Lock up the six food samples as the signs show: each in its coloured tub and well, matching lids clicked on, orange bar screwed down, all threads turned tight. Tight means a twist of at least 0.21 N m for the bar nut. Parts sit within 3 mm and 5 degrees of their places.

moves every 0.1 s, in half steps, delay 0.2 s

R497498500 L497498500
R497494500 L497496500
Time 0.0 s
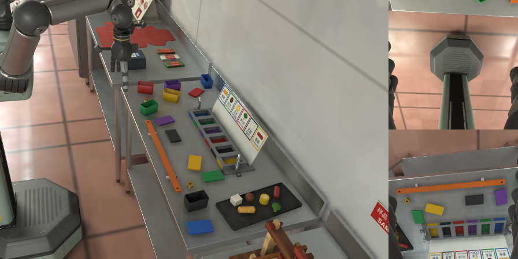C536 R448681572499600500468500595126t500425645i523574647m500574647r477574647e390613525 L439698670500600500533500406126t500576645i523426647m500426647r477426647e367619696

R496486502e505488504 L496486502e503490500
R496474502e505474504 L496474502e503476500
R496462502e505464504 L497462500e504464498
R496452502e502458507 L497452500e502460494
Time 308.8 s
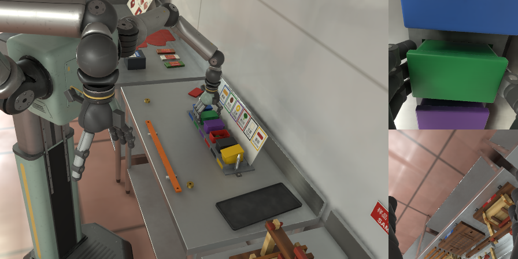C536 R463640411500600500550500587126t500425645i523574647m500574647r477574647e389573423 L542763642500600500593500536085t500555644i523452647m500452646r477452647e484646654

Lt500505500i500492500m500492500r500492500
L497498500t500509500i500489500m500489500r500489500
Lt500512500i500489500m500489500r500489500
Lt500507500
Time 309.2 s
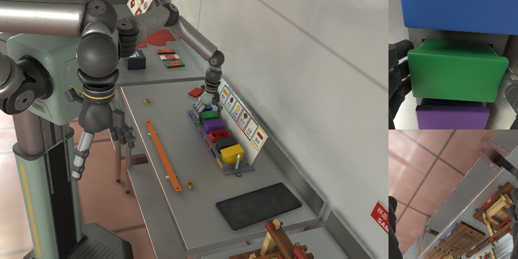C536 R463640411499600500550500587126t500425645i523574647m500574647r477574647e389573423 L542763642500600500593500536096t500560645i523446647m500446647r477445647e484646654

Lt500501500
Lt500497500
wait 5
L498472499
L498444496
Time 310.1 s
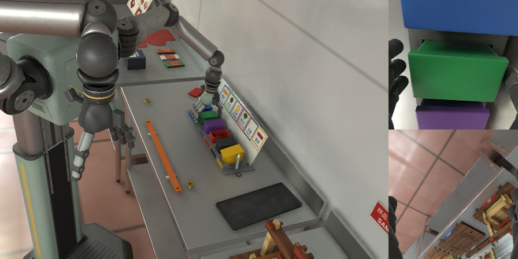C536 R463640411500600500550500587126t500425645i523574647m500574647r477574647e389573423 L542763642500600500593500536107t500563645i523439647m500439647r477439647e484646654

L501426483501500498500e472498508
L507418461503500497500e481502507
L518436429502500494500
L527462403504500493500
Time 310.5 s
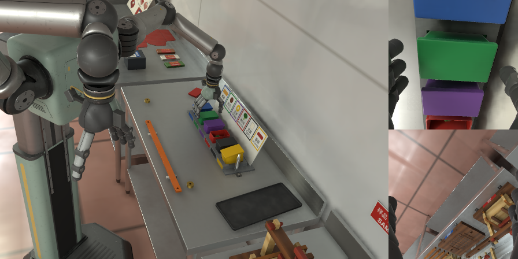C536 R463640411500600500550500587126t500425645i523574647m500574647r477574647e389573423 L543751640502600501593498536107t500563645i523439647m500439647r477439647e479646657

L531482388504502493500
L532492384503502490500
L531496385503500490500
L528494385503500490500
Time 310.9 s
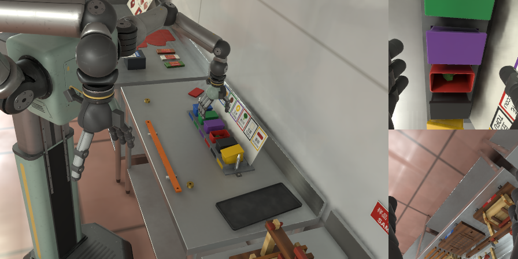C536 R463640410499600500550500587126t500425645i523574647m500574647r477574647e389573423 L550744619507600503593492535107t500563645i523439647m500439647r477439647e489646652

L528494385505500488500
L530496384503500490500
L527498393502500491500e578500429
L526500404502502491500
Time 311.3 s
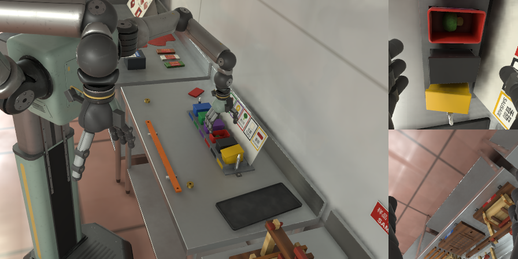C536 R463640411500600500550500587126t500425645i523574647m500574647r477574647e389573423 L558743590517598507592482534107t500563645i523439647m500439647r477439647e506647640

L522508421
L513516441501500496500
L506510471
hold
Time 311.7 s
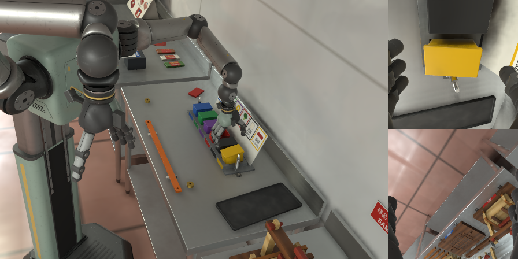C536 R463640410500600500550500587126t500425645i523574647m500574647r477574647e388573423 L563745574520598508592478533107t500563645i523439647m500439647r477439647e518648627

L497498500
hold
L499502502
L505522504
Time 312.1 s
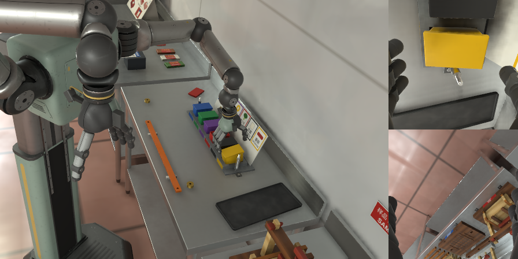C536 R463640411500600500550500587126t500425645i523574647m500574647r477574647e388573423 L564746572521597508591477534107t500563645i523439647m500439647r477439647e519648626

L509542505499500502500
L509552508
L509550508
L508542506
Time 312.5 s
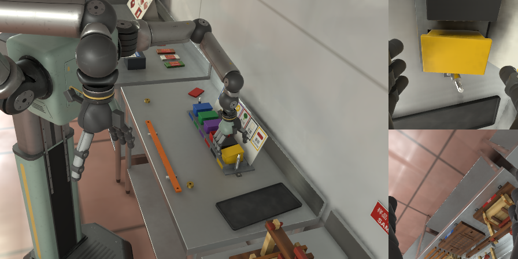C536 R463640410500600501550500587126t500425645i523574647m500574647r477574647e388573423 L565752572520598508592478534107t500563645i523439647m500439647r477439647e519651625

L505528504500500500500
L500514503
hold
hold
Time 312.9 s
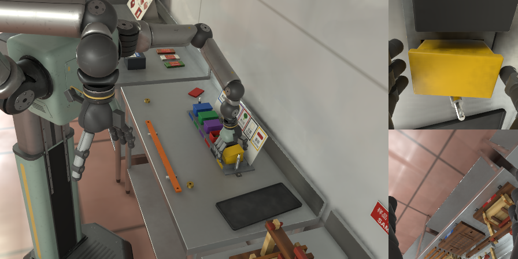C536 R463640410500600500550500587126t500425645i523574647m500574647r477574647e388573423 L567761574520598508592478534107t500563645i523439647m500439647r477439647e520653623

hold
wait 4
L496498502t500496500i500502500m500504500r500503500
Lt500493500i500506500m500507500r500507500
Lt500490500i500509500m500510500r500510500
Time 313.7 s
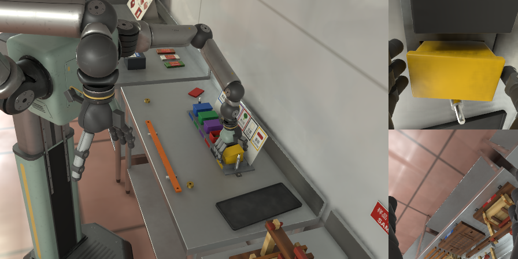C536 R463640410500600500550500587126t500425645i523574647m500574647r477574647e388573423 L567761574520598508592478534106t500563645i523439647m500439647r477439647e520653623

Lt500490500i500511500m500511500r500511500
Lt500492500i500511500m500512500r500511500
Lt500494500i500510500m500505500r500505500
Lt500502500i500504500m500501500r500505500
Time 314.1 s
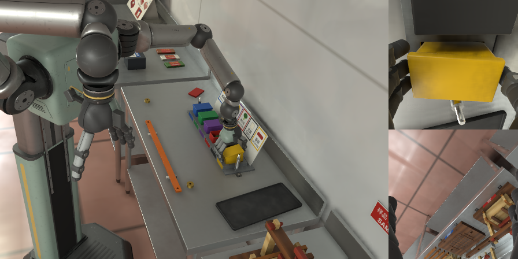C536 R463640410500600500550500587126t500425645i523574647m500574647r477574647e388573423 L567761574520598508592478534086t500554645i523449647m500450646r477450647e520653623

Li500499500m500502500r500501500
Lt500496501i500502500m500504500r500503500
Lt500489501i500504500m500506500r500505500
Lt500488501i500505500
Lt500486500i500508500m500510500r500509500
Li500509500
hold
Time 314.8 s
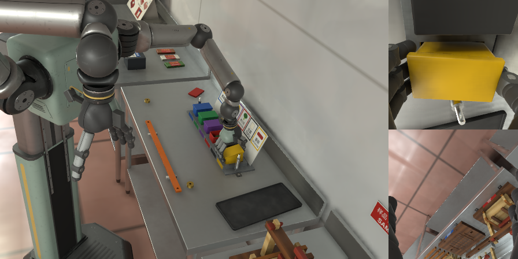C536 R463640410500600500550500587126t500425645i523574647m500574647r477574647e388573423 L567761574520598508592478534082t500552645i523453647m500453646r477453647e520653623

Lt500488500r500509500
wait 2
L500486500497498503500
L501476498495498509500
L504478498493500515500
L504484498492500519500
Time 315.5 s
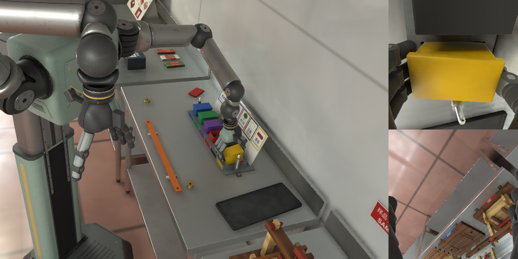C536 R463640410500600500550500587126t500425645i523574647m500574647r477574647e388573423 L567759574518598507592481535082t500552645i523453647m500453647r477453647e520653623

L506488500492500522500
L507490501493500520500
L503492500495500512500
hold
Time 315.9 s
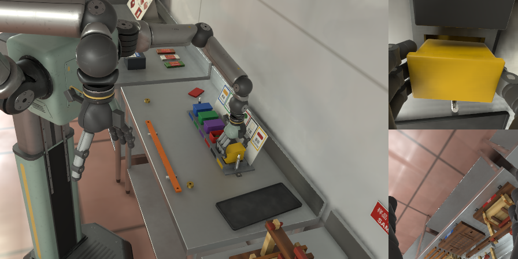C536 R463640410500600500550500587126t500425645i523574647m500574647r477574647e388573423 L568756574503600501593497535082t500552645i523453647m500453647r477453647e522652621

hold
L497498503500502500500
L496498505
L496498505
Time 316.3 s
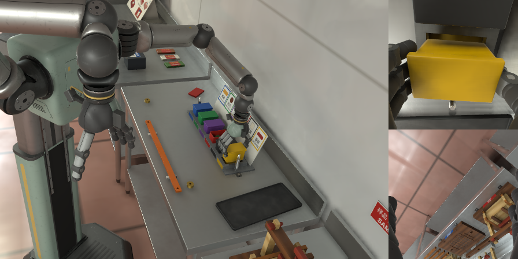C536 R463640411500600500550500587126t500425645i523574647m500574647r477574647e388573423 L569756574500600499594500535082t500552645i523453647m500453647r477453647e522652620

hold
L497498500
hold
hold
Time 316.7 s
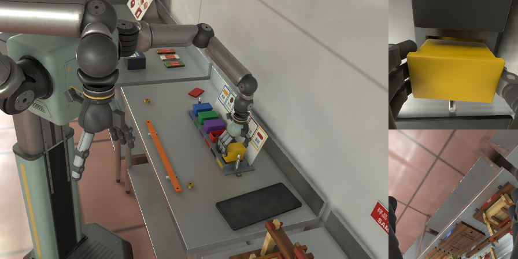C536 R463640410499600500550500587126t500425645i523574647m500574647r477574647e388573423 L568756575500600500594500535082t500552645i523453647m500453647r477453647e522652621

L497502500
L497508500e504496493
L496510499
L498508499
L497508500
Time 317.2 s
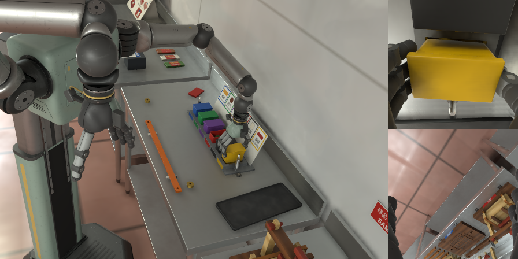C536 R463640410500600500550500587126t500425645i523574647m500574647r477574647e388573423 L568758574500600499594501535082t500552645i523453647m500453647r477453647e522652620

L497508500
L497508500
L497508500
L497508497
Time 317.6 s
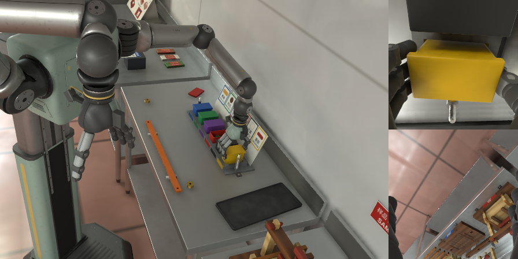C536 R463640410500600500550500587126t500425645i523574647m500574647r477574647e388573423 L568760575500600500594501535082t500552645i523453647m500453647r477453647e522653619

L498508499
L497506500
L497500500
hold
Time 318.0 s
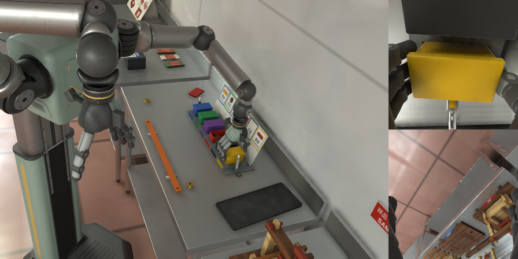C536 R463640410500600500550500587126t500425645i523574647m500574647r477574647e388573423 L568763574500600500594501534082t500552645i523453647m500453647r477453647e523654619

hold
L497498500t500493501i500505500m500506500r500505500
Lt500499500i500501500m500501500r500501500
Lt500501500i500499500m500499500r500499500
hold
Lt500501500i500499500m500499500r500499500
Li500499500m500499500r500499500
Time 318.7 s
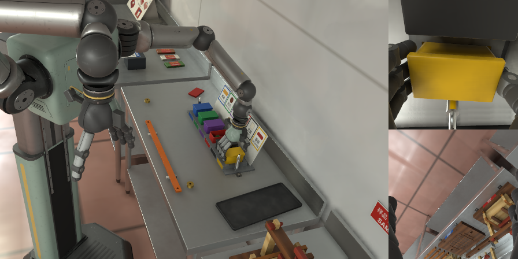C536 R463640410500600500550500587126t500425645i523574647m500574647r477574647e388573423 L568763574500600500594501535086t500555645i523451647m500452647r477452647e523654619

Lt500503500i500496500m500496500r500496500
Lt500507500i500492500m500491500r500491500
Lt500511500i500489500m500489500r500488500
Lt500508500i500490500m500490500r500490500
Lt500503500
hold
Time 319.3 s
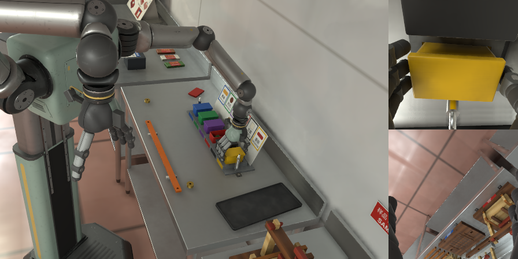C536 R463640410500600500550500587126t500425645i523574647m500574647r477574647e388573423 L568763574500600500594501535102t500563645i523443647m500442647r477442647e523654619

Lt500499500
hold
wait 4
L497472500
L497446500
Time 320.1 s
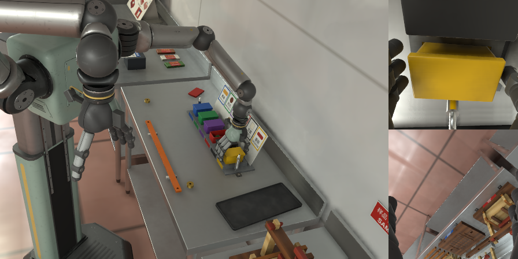C536 R463640410500600500550500587126t500425645i523574647m500574647r477574647e388573423 L568763574500600500594500535107t500563645i523439647m500439647r477439647e523654619

L498434499
L496438499
L497460497
L498486499
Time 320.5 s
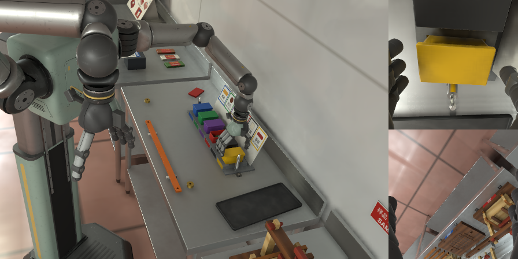C536 R463640410499600500550500587126t500425645i523574647m500574647r477574647e388573423 L568752574500600499594500535107t500563645i523439647m500438647r477439647e521649622

hold
hold
B499501500
B494505500
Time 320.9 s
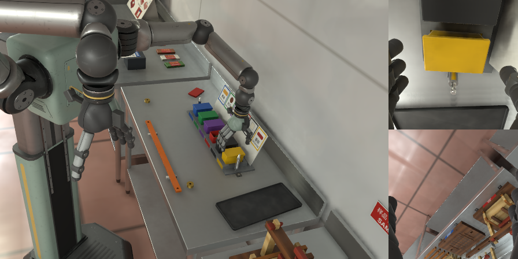C536 R463640410499600501550500587126t500425645i523574647m500574647r477574647e388573423 L568749574500600500594500535107t500563645i523439647m500438647r477439647e521649622

B484513500
B472523501
B463531501
L496498515498500499500 B457536501
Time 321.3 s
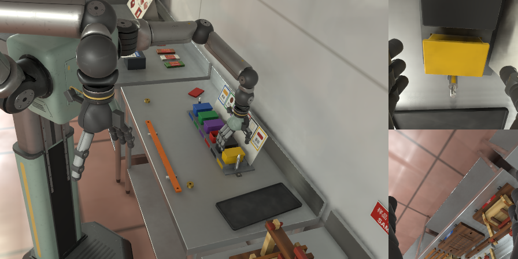C536 R460641416499600501550499587126t500425645i523574647m500574647r477574647e385573430 L566749581500600500594500534107t500563645i523439647m500438647r477439647e518649630

B455537501
B456536501
B464530501
L501498490 B472523501
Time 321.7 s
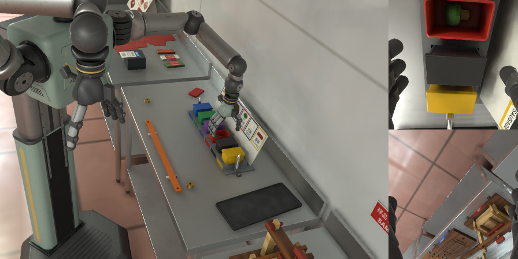C536 R452640440500600500549500587126t500425645i523574647m500574647r477574647e377573454 L557749605500600499594500535107t500563645i523439647m500438647r477439647e509649654

B482515500
hold
hold
hold
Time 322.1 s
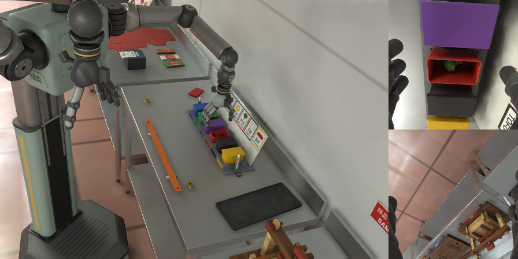C536 R447640453500600500549500587126t500425645i523574647m500574647r477574647e374573464 L552749617500600499594500535107t500563645i523439647m500438647r477439647e505649664

hold
hold
hold
hold
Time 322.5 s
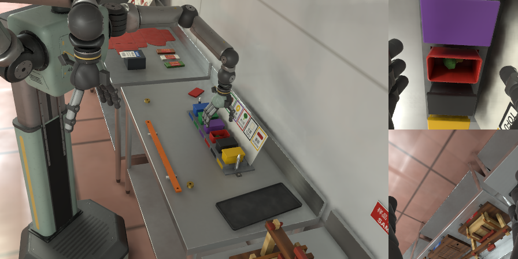C536 R448641451499600501549500587126t500425645i523574647m500574647r477574647e373573464 L553749616500600500594500535107t500563645i523439647m500438647r477439647e505649664

hold
hold
hold
L483498530500496500500t500498501m500501500r500501500
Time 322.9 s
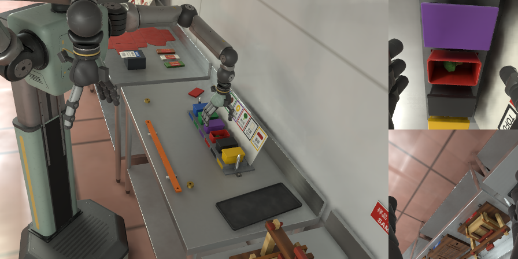C536 R448640453500600500549500587126t500425645i523574647m500574647r477574647e373573464 L552749617500600500594500535107t500563645i523439647m500438647r477439647e505649664

L464496564500492500500i500499500m500500499r500499500
L450496591500488500500t500493501i500502500m500503500r500502500
L444498604500484500500t500499500i500500499m500501500r500500499
L442498610500480500500i500499500m500501501r500499500
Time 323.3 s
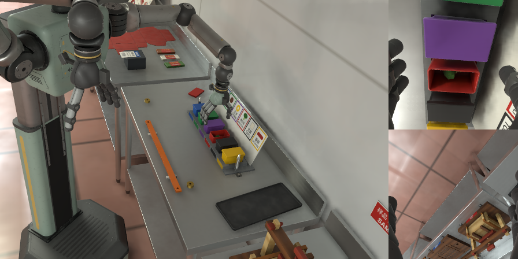C536 R448640452500600501549500587126t500425645i523574647m500574647r477574647e373573464 L547749628500600500592500540104t500561646i523438647m500439646r477439647e498648674

L444498607500478500500t500492501i500503501m500506501r500504501
L447500610500476500500t500501499i500501500m500501500r500502500
L452502614500474500500t500498500i500502500m500501500
L460504616500474500500t500492500i500505500m500504500r500505500
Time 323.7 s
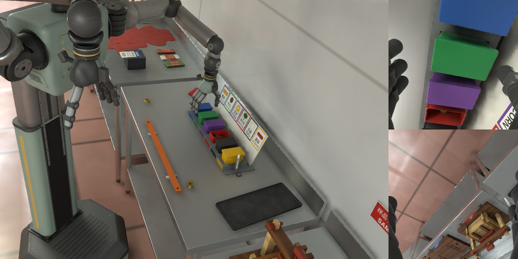C536 R448640452499600501549500587126t500425645i523574647m500574647r477574647e374573464 L535749653500600500584500555096t500557646i523440647m500443647r477441647e480646690

L469508618500474500500t500503500i500500499m500498500r500499500e443494528
L478510623502474501500e455500522
L488512617501476498500t500506499e467500511
L491514620501478498500i500499500e479496509
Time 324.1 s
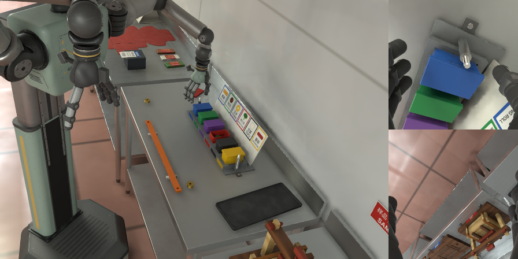C536 R448640452500600500549500587126t500425645i523574647m500574647r477574647e374573464 L528751679500600499571501570098t500558646i523442647m500442647r477442647e466644697

L495514621501478498500e493498502
R496500499 L494514613502482501500e510504498
L496512604503484500500e515504494
L496510588501488498500e516504493
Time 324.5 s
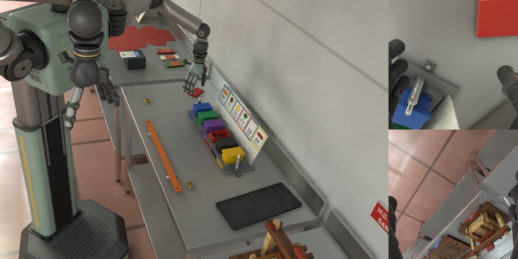C536 R448640452500600500549500587126t500425645i523574647m500574647r477574647e374573464 L527754701500600499560500580102t500561645i523441646m500441647r477441647e464644698

L497506566501492498500e516506493
L498502537
L498498509
hold
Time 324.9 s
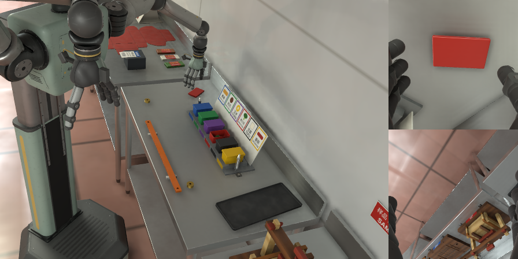C536 R448640452500600500549500587126t500425645i523574647m500574647r477574647e374573464 L527757719500600500554500584102t500561645i523441647m500441647r477441647e467645697

hold
L508520494
L516542490
L515554492
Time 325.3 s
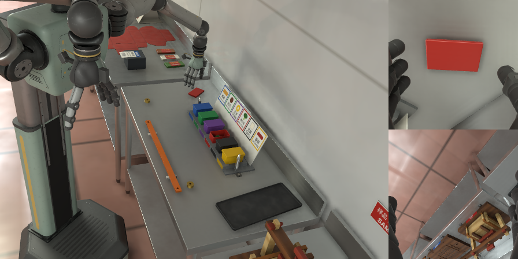C536 R448640452500600500549500587126t500425645i523574647m500574647r477574647e374573464 L527757719500600500554500584102t500561645i523441647m500441647r477441647e469646696

L508554494500498500500
L501544496
L496532499
L496516499
